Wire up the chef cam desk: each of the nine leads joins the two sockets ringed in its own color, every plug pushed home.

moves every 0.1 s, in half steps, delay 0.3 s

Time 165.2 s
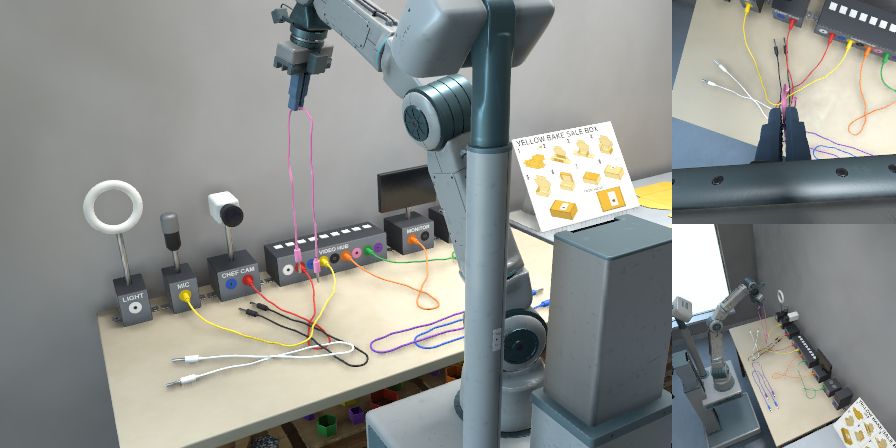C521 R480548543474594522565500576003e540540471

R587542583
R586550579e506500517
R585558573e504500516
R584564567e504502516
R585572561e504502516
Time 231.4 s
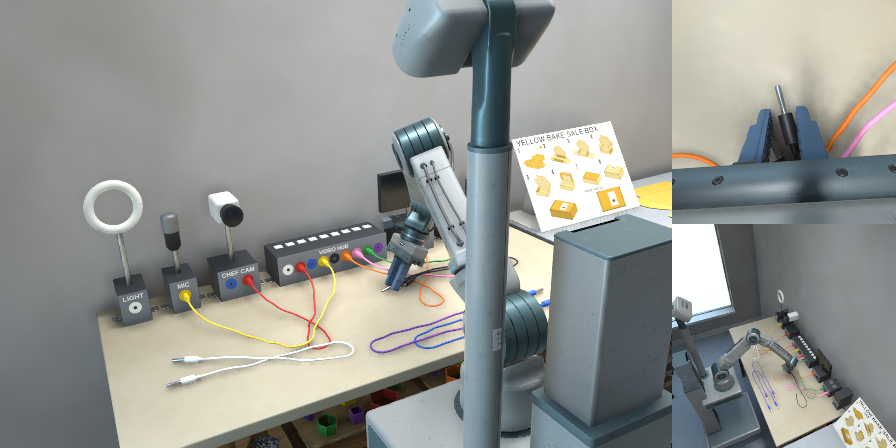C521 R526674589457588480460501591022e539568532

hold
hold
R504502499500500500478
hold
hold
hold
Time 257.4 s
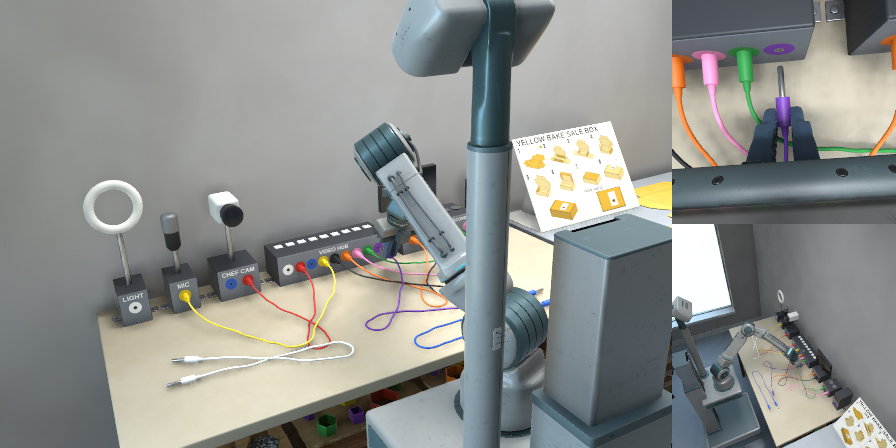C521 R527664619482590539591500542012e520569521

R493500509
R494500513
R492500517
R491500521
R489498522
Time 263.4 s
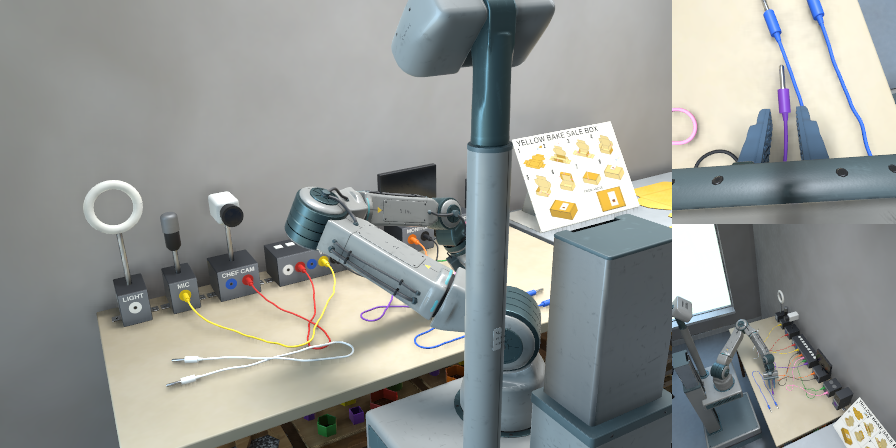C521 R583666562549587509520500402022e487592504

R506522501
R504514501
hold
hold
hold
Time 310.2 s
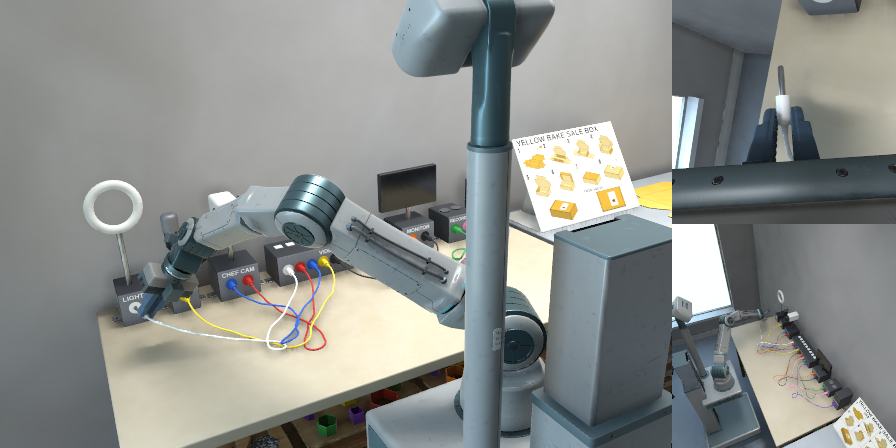C521 R385654535435575512569551552012e484582472

R484526533499508504500
R490516518
R495506507
hold
hold
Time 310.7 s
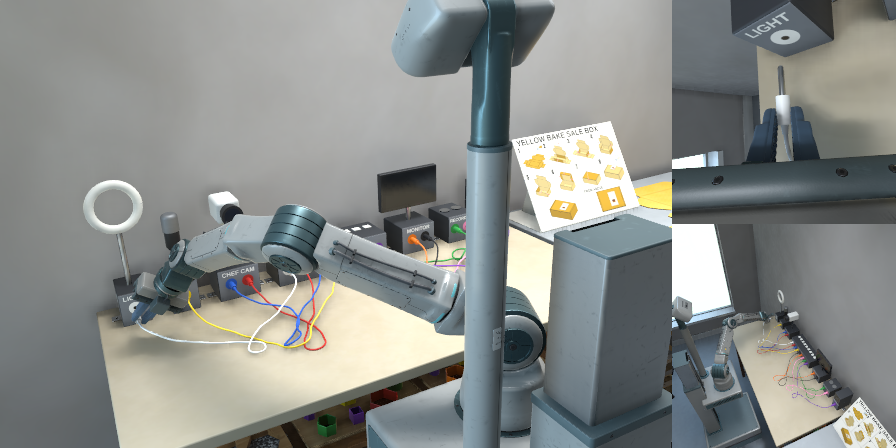C521 R378663545433571523574558535012e479592476

R502500500
R502500502
R501500508
R500502514500502500500
R497502519
R495502519
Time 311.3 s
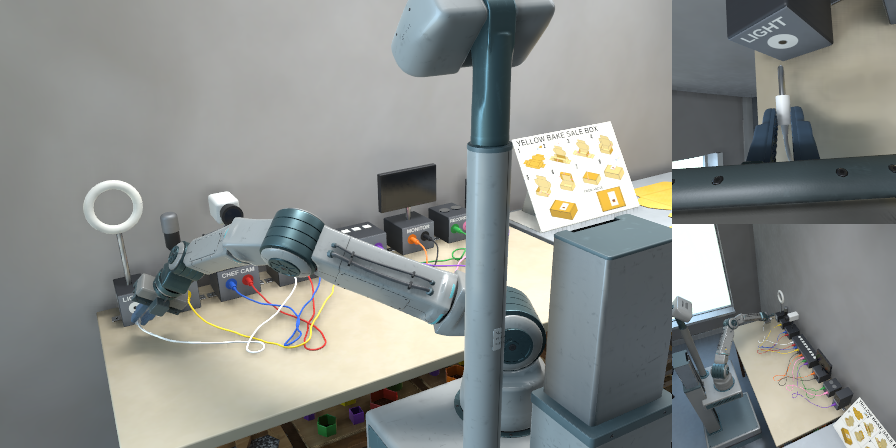C521 R377664546433571524574558536012e478592477

R494500517502500500500
R494500513
R495498511
R496500513
R494500515
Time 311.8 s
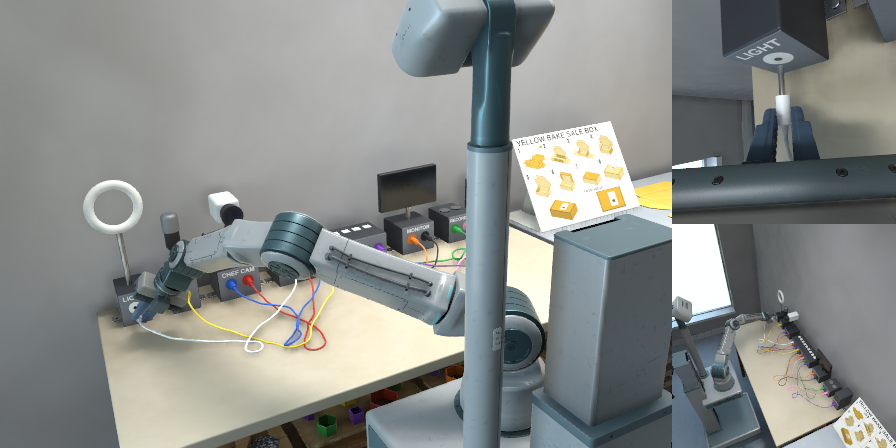C521 R376664550434571525574557535012e477596480

R492500515
R491498520
R491498521
R490500528
R488500530
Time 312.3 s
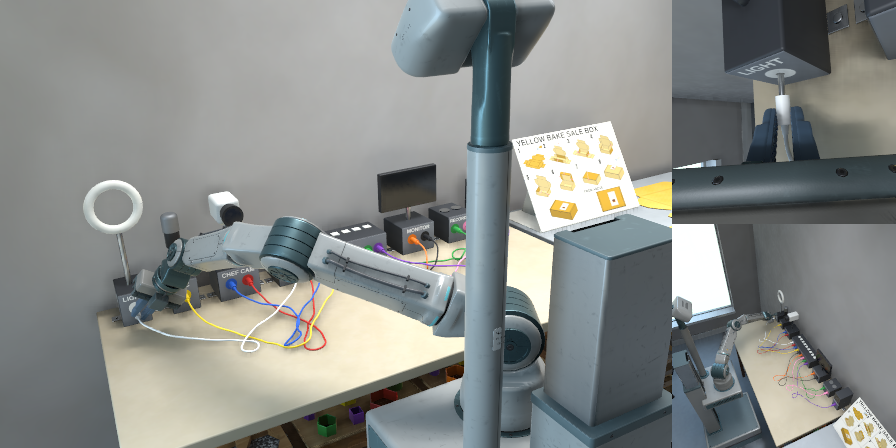C521 R374664554434571525574557535012e477599483

R486500530
R485500536
R487500534
R488500530
R493500523
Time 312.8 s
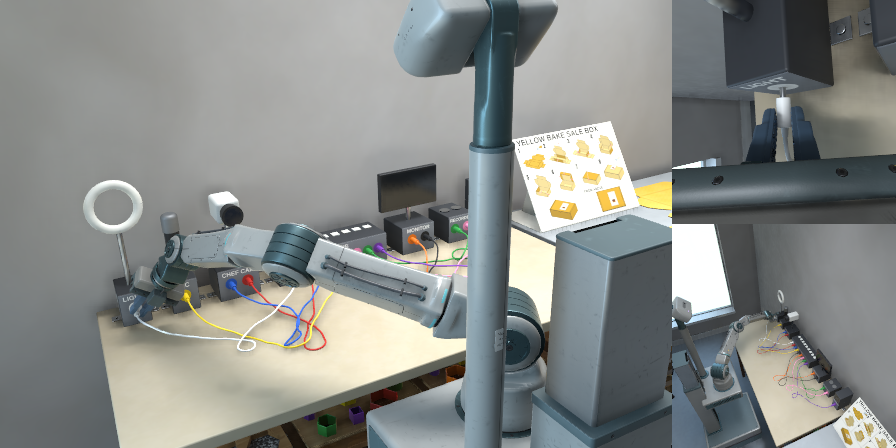C521 R372664557435572523575557535013e476604488

R496498517
R501498508
R504498499e497492480
R506498497
R506498497
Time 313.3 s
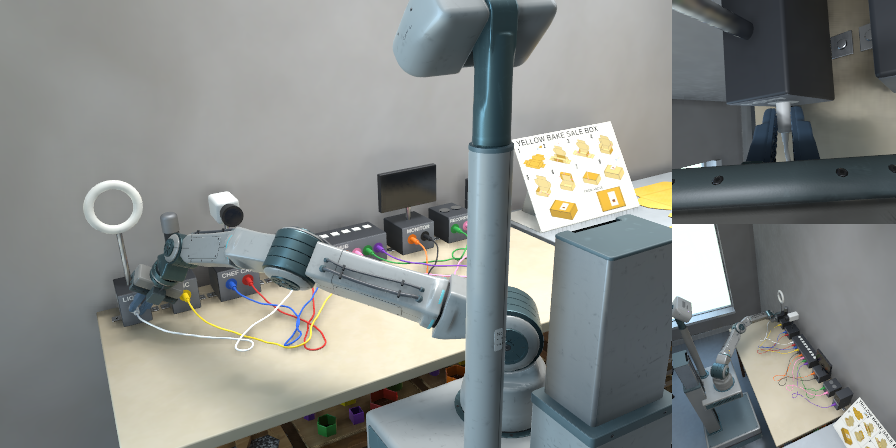C521 R371664559434571523574557535013e476605490

hold
R506498497
R504498497500500498514
hold
hold
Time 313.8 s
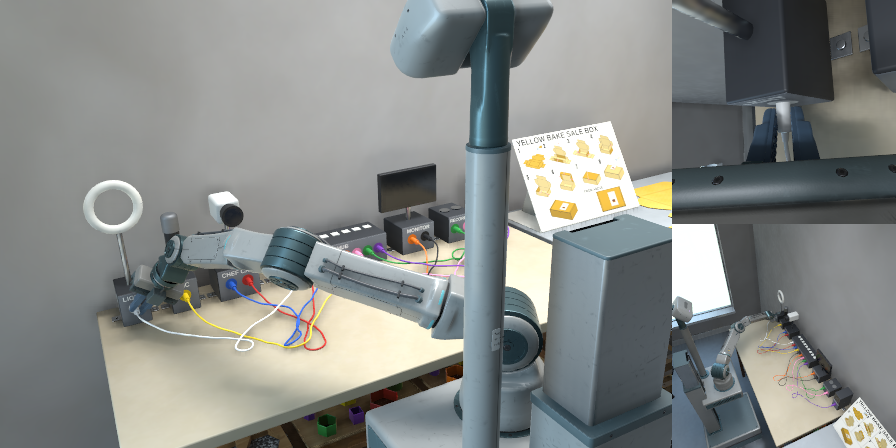C521 R372664559433570525574558535012e476605488

hold
R502500498
R511490494
R523478493
R542462486502500498500
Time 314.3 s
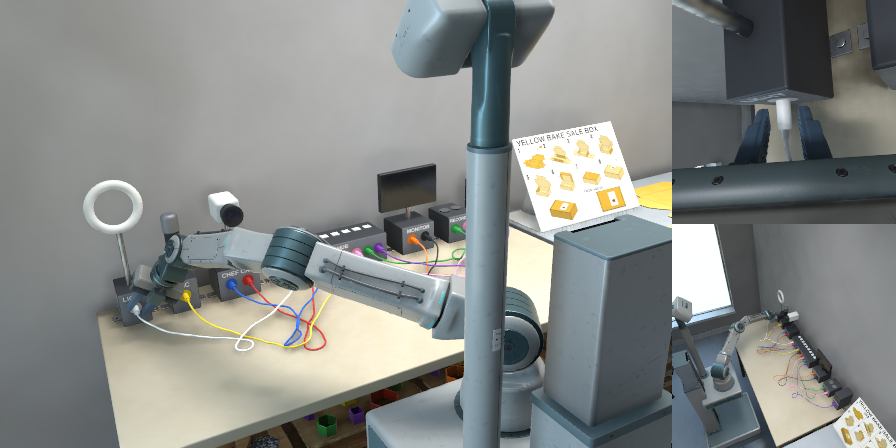C521 R372664559434571524574557535026e476604488

R564452481503502493500
R588448467508502483500
R607452458512500472500e532420411
R619462455515500465500
R625474456517502463500
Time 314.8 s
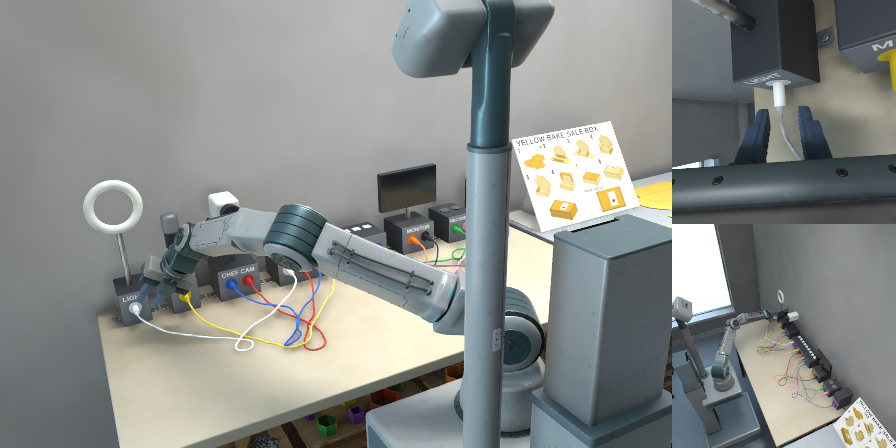C521 R388653553440575527579549537026e481587477

R629482457517502461500
R629486457517502461500
R620486463515502464500e532480413
R606484467514502468500e527490421
R585486472509500477500e528490439
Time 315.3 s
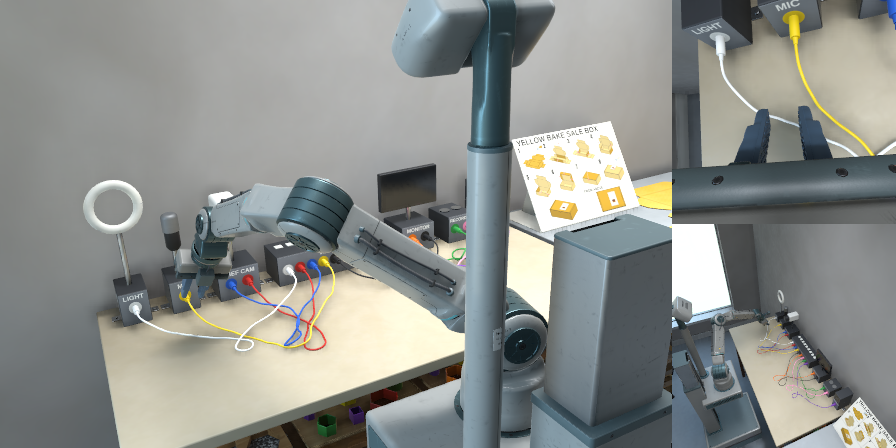C521 R418648542463585538589520542026e491572453

R566488479506500485500
R544492486
R525494490
R512496496
hold
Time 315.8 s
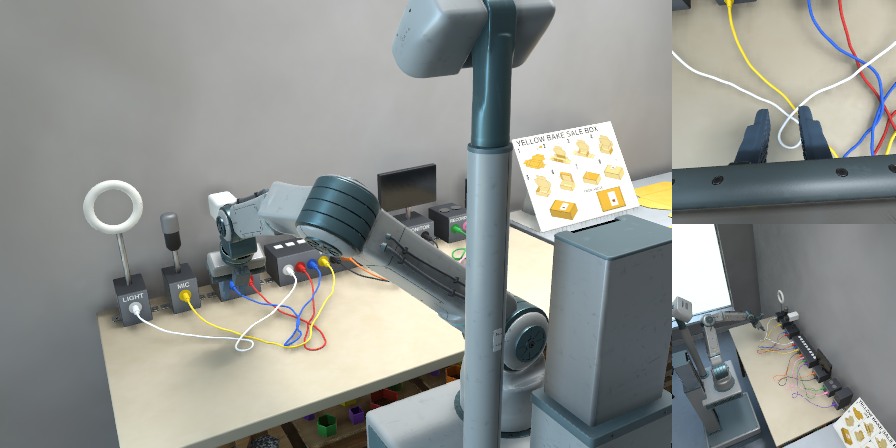C521 R438644535478587545590501543026e499568439

hold
hold
hold
hold
hold
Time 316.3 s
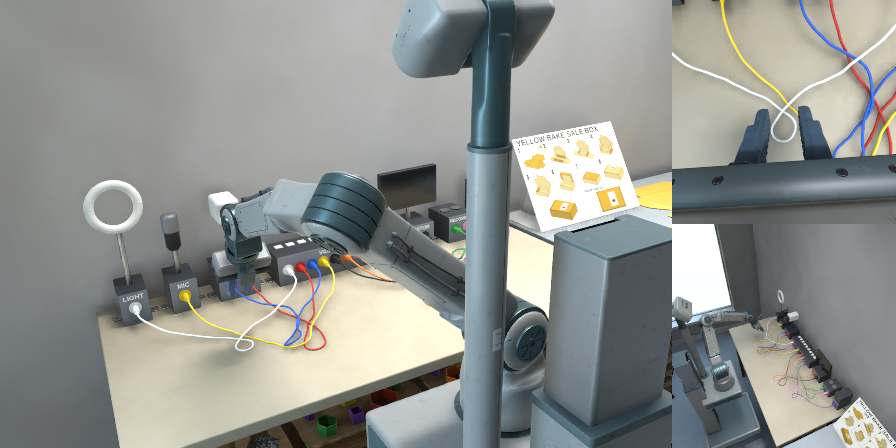C521 R440644534479587545590500543026e500567439

hold
hold
hold
hold
hold
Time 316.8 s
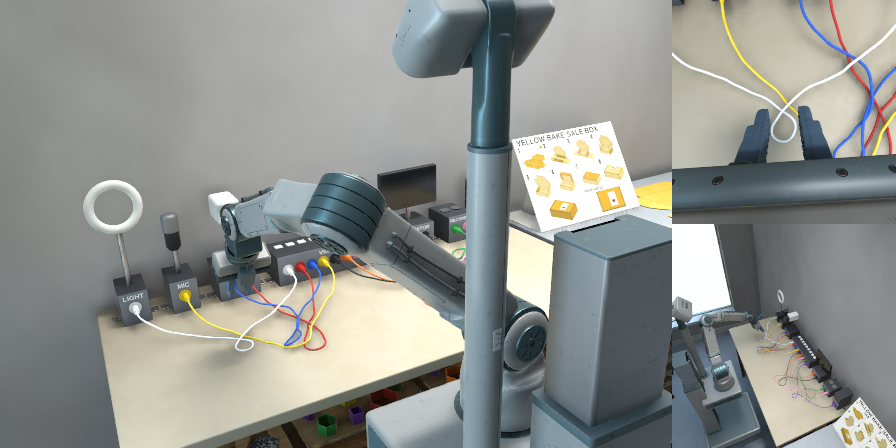C521 R440644534479587545591500543026e500567439

done
